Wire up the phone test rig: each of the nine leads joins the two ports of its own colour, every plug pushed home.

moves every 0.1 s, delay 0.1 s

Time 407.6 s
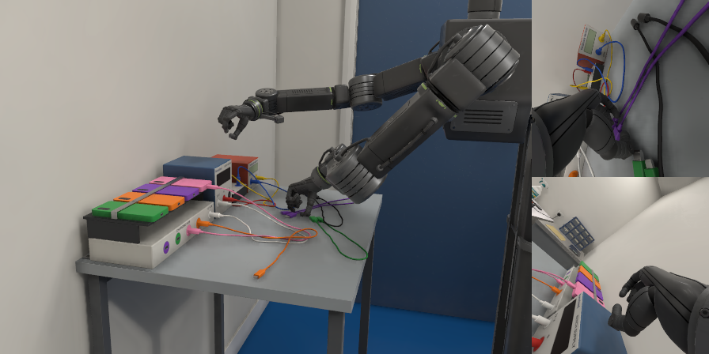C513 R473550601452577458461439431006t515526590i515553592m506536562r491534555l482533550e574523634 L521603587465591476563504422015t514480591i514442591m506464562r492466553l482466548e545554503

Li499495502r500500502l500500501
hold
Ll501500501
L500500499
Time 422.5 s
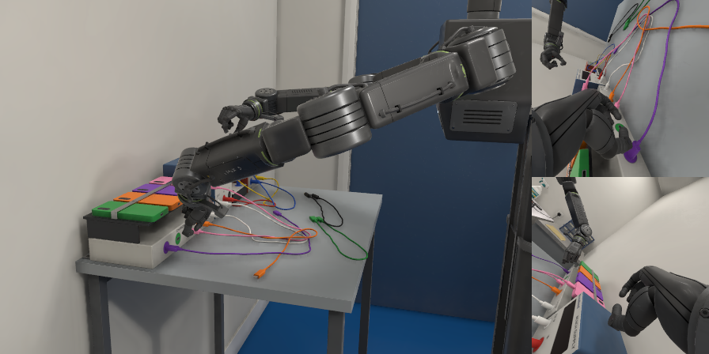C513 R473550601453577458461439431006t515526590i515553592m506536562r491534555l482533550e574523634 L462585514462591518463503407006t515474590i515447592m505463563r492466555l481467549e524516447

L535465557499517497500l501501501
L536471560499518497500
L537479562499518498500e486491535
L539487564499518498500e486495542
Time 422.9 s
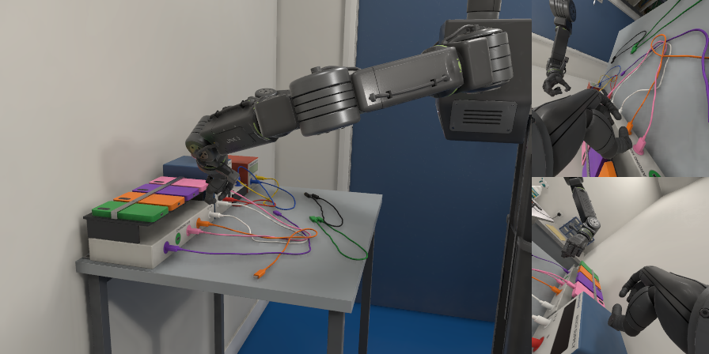C513 R473551601453577458461439431006t515526590i515553592m506536562r491534555l482533550e574523634 L474574533469592523445503416006t515474590i515447592m505463563r492467556l482467550e520512454

L539494565499517498500e487498548
L539501565499517498500
L538507564498517498500
L538516562498518498500
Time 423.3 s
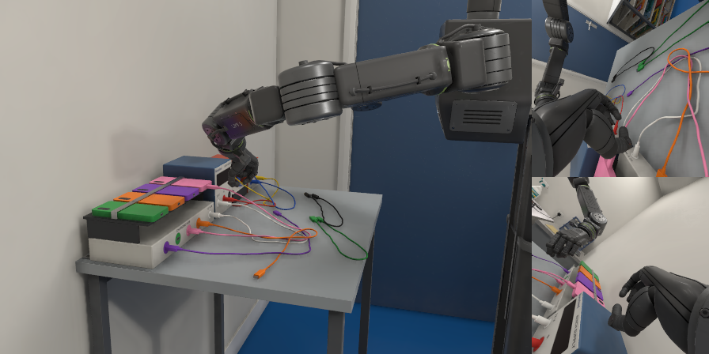C513 R473551601453577458461439431006t515526590i515553592m506536562r491534555l482533550e574523635 L488573558478593528428503431006t515474590i515447592m505463563r492467556l482468550e516512471

L536524559498518498500e505519567
L535533556499517499500e511524569
L532538553499517499500e520526573
L529538547499515499500e526526572
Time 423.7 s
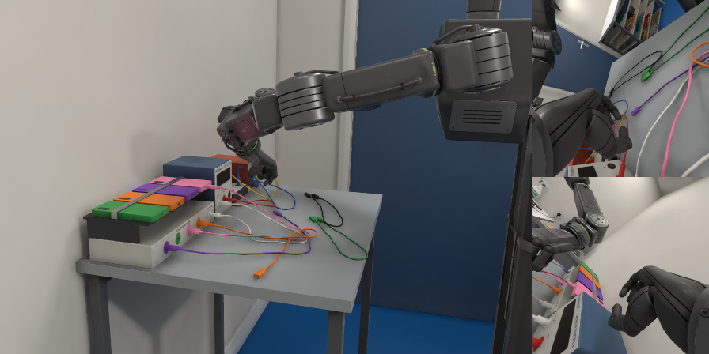C513 R473551601453577458461439431006t515526590i515553592m506536562r491534555l482533550e574523635 L499582576485594529417503445006t515474590i515447592m505463563r492467556l482468550e519519493

L525533540499513500500
L519524528499509500500
L513516518499506500500
L507508508
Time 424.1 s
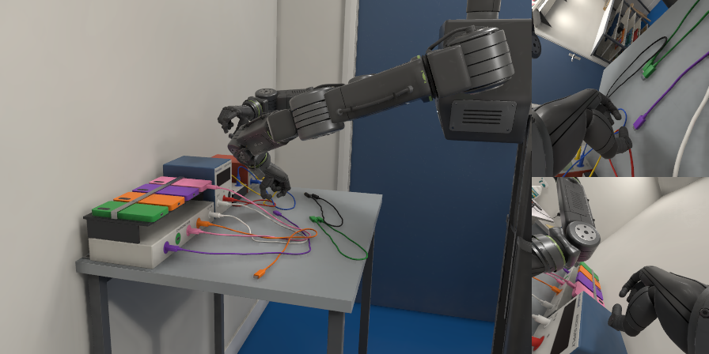C513 R473551601453577458461438431006t515526590i515553592m506536562r491534555l482533550e574523635 L506593589490595529410504458006t515474590i515447592m505463563r492467556l482468550e528525513

L504503502
hold
hold
hold
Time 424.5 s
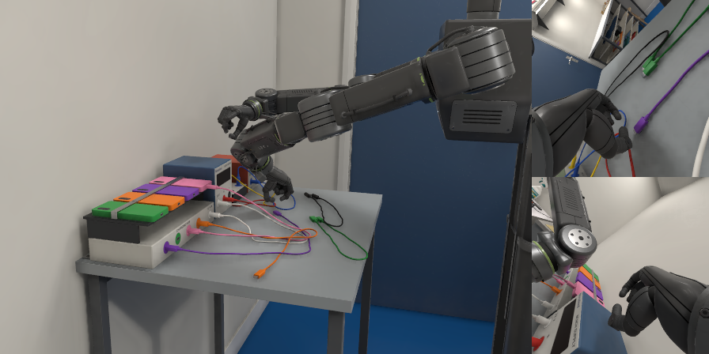C513 R473551601453577458461439431006t515526590i515553592m506536562r491534555l482533550e574523634 L507594591491595529409504459006t515474590i515447592m505463563r492467556l482468550e530526515

hold
hold
L502498497
hold
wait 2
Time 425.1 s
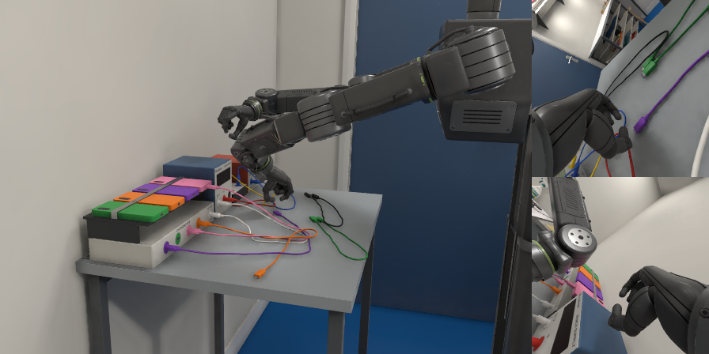C513 R473551601453577458461439431006t515526590i515553592m506536562r491534555l482533550e574523635 L507594590491595529409504459006t515474590i515447592m505463563r492467556l482468550e529526514

L501499498
hold
L502500497
L503502494
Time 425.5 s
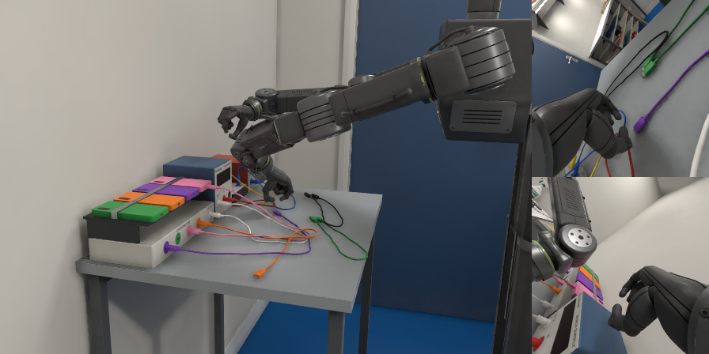C513 R473551601453577458461439431006t515526590i515553592m506536562r491534555l482533550e574523635 L507594590491595529409504459006t515474590i515447592m505463563r492467556l482468550e529526514

L505506490501499500500
L506511485501497500500
L508515482500496500500e495513475
L507517484
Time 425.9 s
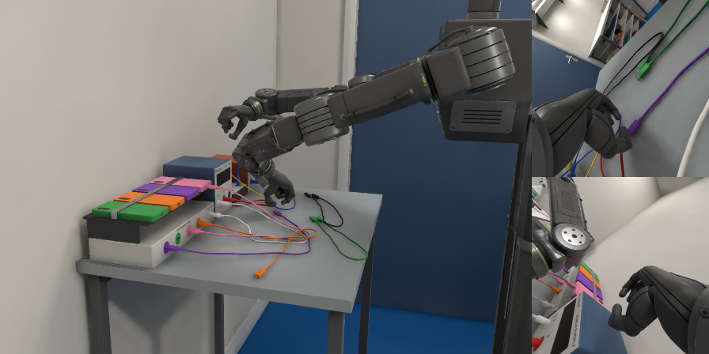C513 R473551601453577458461439431006t515526590i515553592m506536562r491534555l482533550e574523634 L509598586490595529410504456006t515474590i515447592m505463563r492467556l482468550e527528508

L505516489500498500500
L503513494
L502509497
L502505498
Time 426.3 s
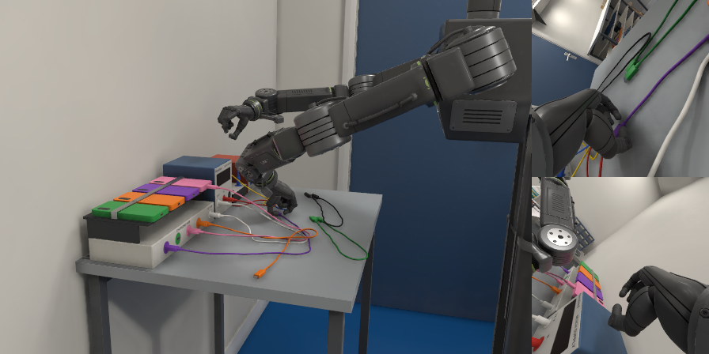C513 R473551601453577458461439431006t515526590i515553592m506536562r491534555l482533550e574523634 L510603584489595529411504455006t515474590i515447592m505463563r492467556l482468550e528532506

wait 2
Lt500499500i500502500
Lt501497500i501505500
hold
Lt500497501
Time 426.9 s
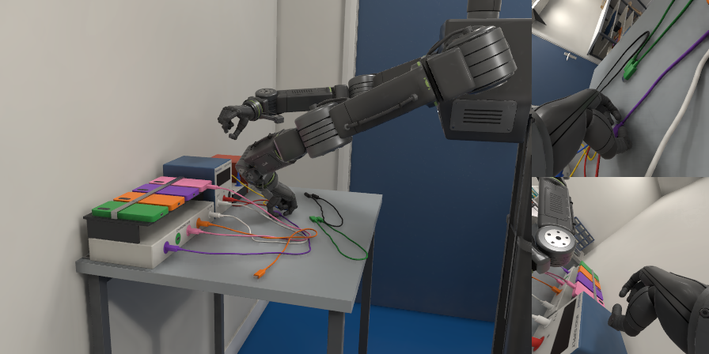C513 R473551601453577458461439431006t515526590i515553592m506536562r491534555l482533550e574523634 L510603584489595529411504455004t514472590i515449591m505463563r492467556l482468550e528532506

Lt500498501i500504501
Lt500498501i500504501
Lt500497500i500504500
Lt500497500i500504500
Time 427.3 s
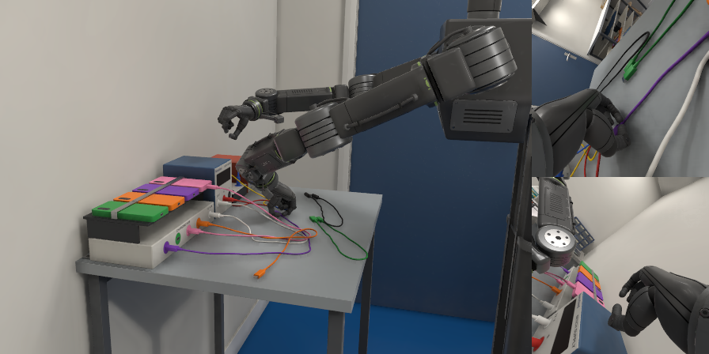C513 R473550601452577458461439431006t515526590i515553592m506536562r491534555l482533550e574523634 L510603584489595529411504455000t514469591i516454591m505463562r492467556l482468550e528532506

Lt500499500i500500501
Lt501498499i501502499m500500499
Lt501496498i501504498m500500497r500500498l500500498
hold
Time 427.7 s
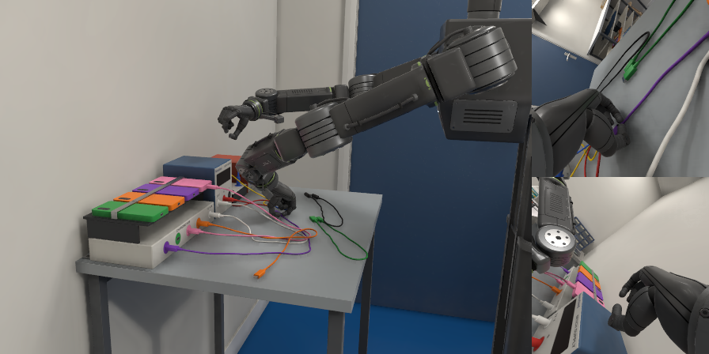C513 R473551601453577458461439431006t515526590i515553592m506536562r491534555l482533550e574523634 L510603584489595529411504455000t514469590i516454591m505463561r492467555l482468549e528532506

Lm500500497r500500497l501500498
Lm500500497l501500498
Lr500500498
Lm500500497r500500498l500500498
hold
Lm500500498r500500498l500499498
L500500498
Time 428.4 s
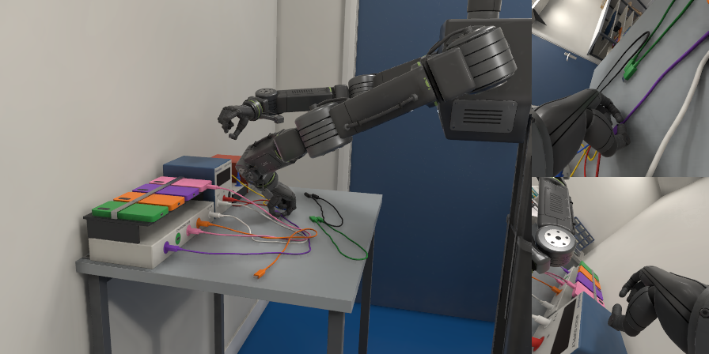C513 R473550601452577458461439431006t515526590i515553592m506536562r491534555l482533550e574523634 L510603584489595529411504455000t514469590i516454591m505463555r492467550l482467545e528532506

L500498498
L501496498
L499488496500499500500m500499499r500499499l500499499
L497476493500496500500t500497499i500503499l500499500
L490464485499491499500t500498499m500500501r499498500
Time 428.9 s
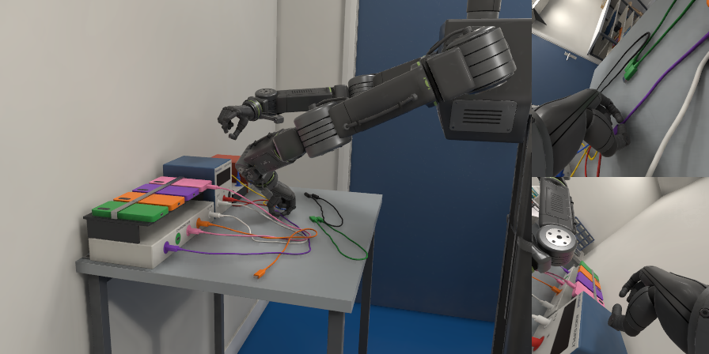C513 R473551601453577458461439431006t515526590i515553592m506536562r491534555l482533550e574523634 L510601584489595529411504455000t514469590i516454592m505463555r492466549l482466544e526530503

L481456473498484499500l500500501e476473456
L472455462497478498500m500501502e477469448
L466460454497474497500r500500501l500501501e481469446
L462470449497473496500t501497498m500500501
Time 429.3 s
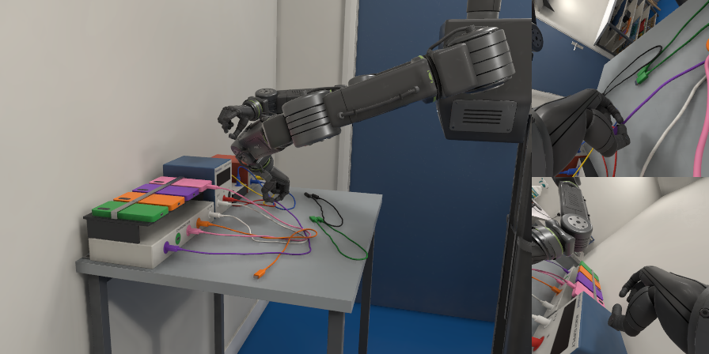C513 R473551601453577458461438431006t515526590i515553592m506536562r491534555l482533550e574523634 L501586573484596523424503435000t514469591i516454592m505464556r491465550l482466545e518521486

L458480445497472496500t501496498i501504498
L456488442497472495500m500499500r500500499
L454492441498472495500i501504498m500499499l500499499e501490460
L456494445498474496500r500499498
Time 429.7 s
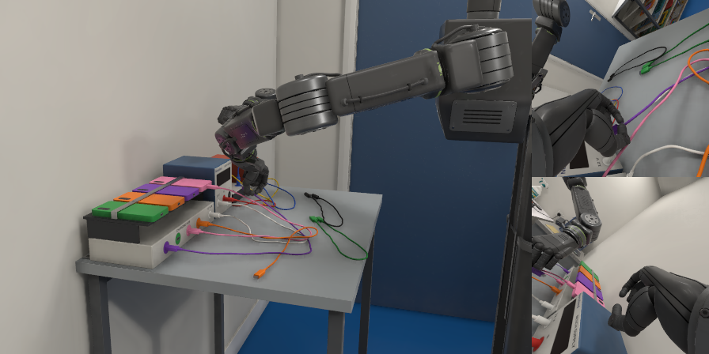C513 R473550601453577458461439431006t515526590i515553592m506536562r491534555l482533550e574523634 L486581554484598514449504414000t515469590i516455592m505463556r492465550l482466545e517515470

L459495454498478497500t500498499i500503499r500499500
L466497467498484498500m500500501r500500501l501500501
L472498482499490499500
L480499493t500497499
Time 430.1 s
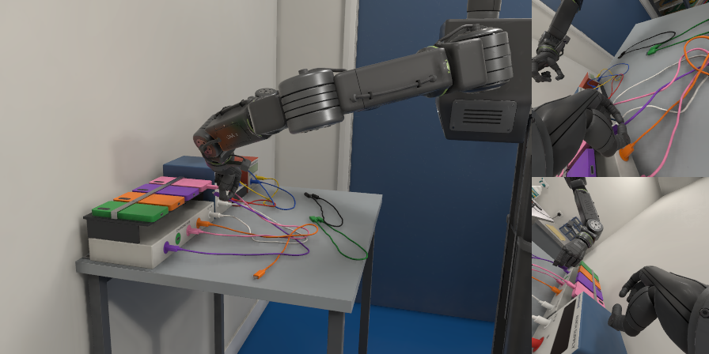C513 R473550601453577458461439431006t515526590i515553592m506536562r491534555l482533550e574523634 L474580542484598509467504406000t514469590i516455592m505463556r492465550l482466545e518514464

L487499500500498500500
L493499501
hold
hold
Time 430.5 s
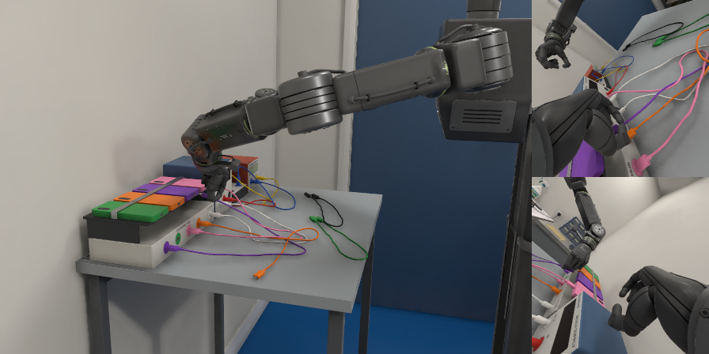C513 R473551601453577458461439431006t515526590i515553592m506536562r491534555l482533550e574523634 L469580541485598509470504405000t514469590i516455592m505463556r492465550l482466546e517515467

hold
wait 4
L501499501
hold
hold
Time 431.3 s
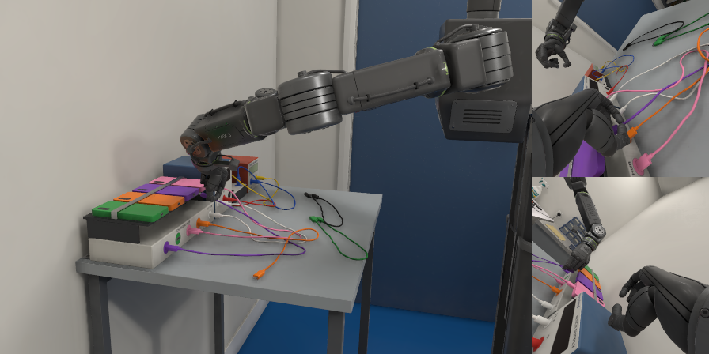C513 R473551601453577458461439431006t515526590i515553592m506536562r491534555l482533550e574523634 L469580541484598509470504405000t514469590i516455592m505463556r492465550l482466546e517515467

hold
hold
L500499500500500497500
L498499500500500493500
L497499501501500489500
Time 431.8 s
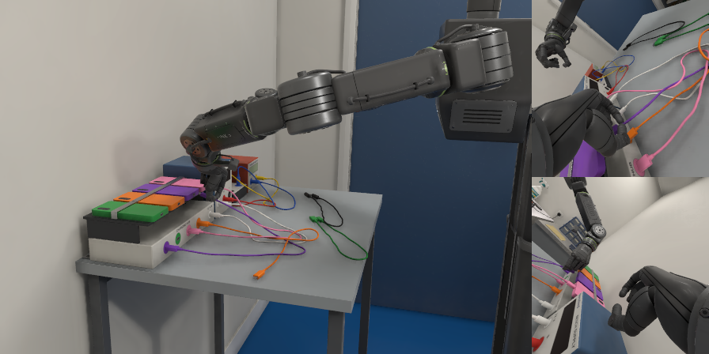C513 R473550601453577458461439431006t515526590i515553592m506536562r491534555l482533550e574523634 L469580542486599509470504405000t514469590i516455592m505463556r492465550l482466546e517515469

L496499501501500488500
L496499501501500490500
L497498501501500494500
L497498501
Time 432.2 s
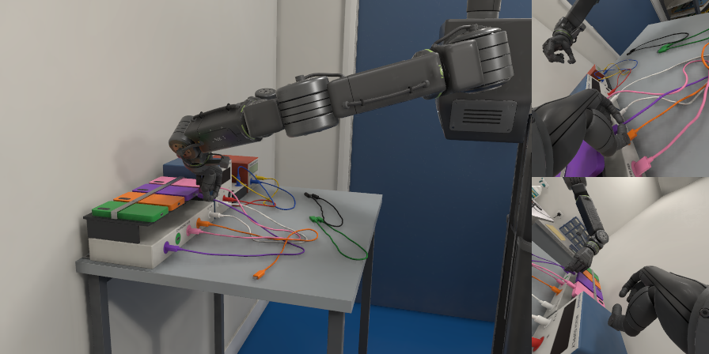C513 R473551601453577458461439431006t515526590i515553592m506536562r491534555l482533550e574523634 L467580542499600510471509405000t514469590i516455592m505463556r492465550l482466546e517517477

L497497501
L497497500
L497496500500500500500
L497496500
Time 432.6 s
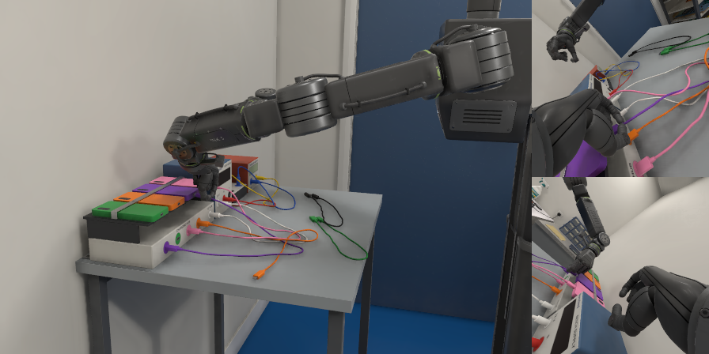C513 R473550601453577458461439431006t515526590i515553592m506536562r491534555l482533550e574523634 L466579543500599510471510405000t515469591i516455592m505463556r492465550l482466546e517517479

L497496500
L496497500t500496498i501504498
L496497501
Lt499495498i501504497m500500499r500500499
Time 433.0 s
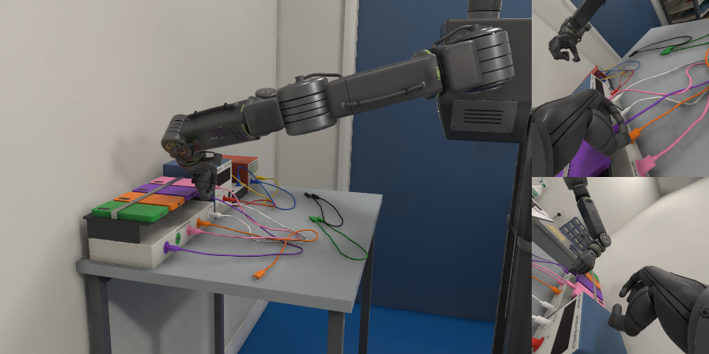C513 R473550601452577458462439431006t515526590i515553592m506536562r491534555l482533550e574523634 L465578543500599510471510405000t517469591i516455592m505463557r492465550l482466546e517517482

Li500505497l500500499
Lm500500498r500499498
hold
Li501505497l500500499
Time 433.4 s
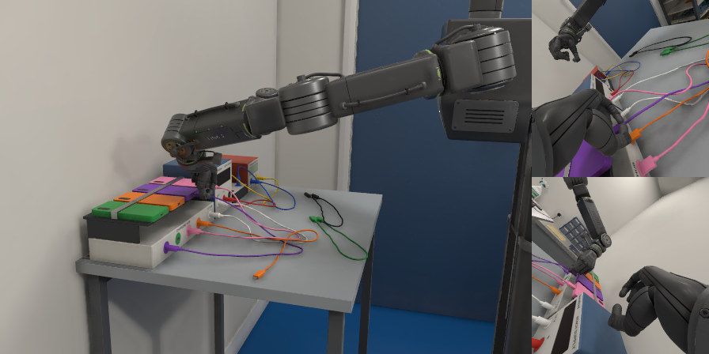C513 R473550601452577458462439431006t515526590i515553592m506536562r491534555l482533550e574523634 L465578543500599510470510405000t516469591i516455592m505463555r492464549l482466545e517517483

hold
hold
hold
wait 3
L499499500
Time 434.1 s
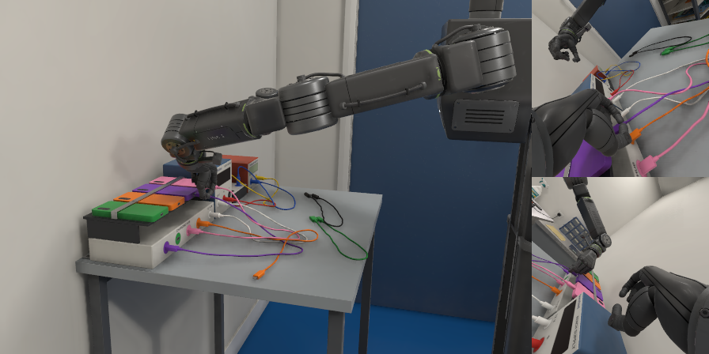C513 R473550601452577458462439431006t515526590i515553592m506536562r491534555l482533550e574523634 L465578543500599510470510405000t517469591i516455592m505463555r492464548l482466544e517517483

L501499499
L502500498
L502500497
hold
